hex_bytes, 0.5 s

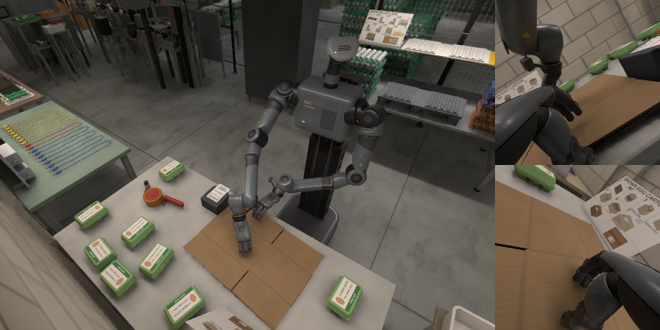R -46 1123 650, 0 100 0, 20 0 -98, 53, tips 17 12 124, 27 81 125, 6 81 124, -16 81 121. L 23 1120 819, -39 88 -26, 58 46 68, 56, tips 17 -11 123, 27 -83 125, 6 -84 125, -16 -84 121. Base. Camera 1154, -2 68 73, 100 4 0

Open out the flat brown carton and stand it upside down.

8008008008008008009A68068107FA8008008008007F37FE8008008005F47E377397E80F82B78C800800800800800800800800800800800800800800800
